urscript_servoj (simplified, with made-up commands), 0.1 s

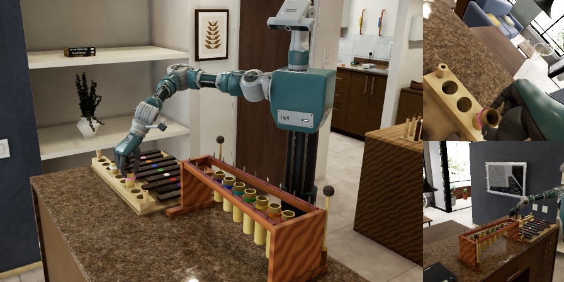R joints 50 93 -64 106 64 -43 38, 479 -462 92, 0 0 -100, 98 -21 0, 16, tips 15 24 124, 15 67 125, 6 43 73, -10 40 65, -22 39 59. Torso joints 876. Base. Camera 1519 431 663, -83 -45 -32, -48 88 1
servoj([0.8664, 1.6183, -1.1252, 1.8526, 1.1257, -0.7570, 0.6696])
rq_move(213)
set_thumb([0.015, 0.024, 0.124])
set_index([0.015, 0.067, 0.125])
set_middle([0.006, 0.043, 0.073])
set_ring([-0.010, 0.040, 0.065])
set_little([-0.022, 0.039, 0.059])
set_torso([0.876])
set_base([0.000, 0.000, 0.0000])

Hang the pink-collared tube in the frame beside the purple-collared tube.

servoj([0.8710, 1.6245, -1.1187, 1.8579, 1.1359, -0.7660, 0.6630])
rq_move(255)
set_thumb([0.016, 0.038, 0.121])
set_index([0.017, 0.056, 0.122])
set_middle([0.006, 0.043, 0.071])
set_ring([-0.010, 0.040, 0.063])
set_little([-0.021, 0.039, 0.056])
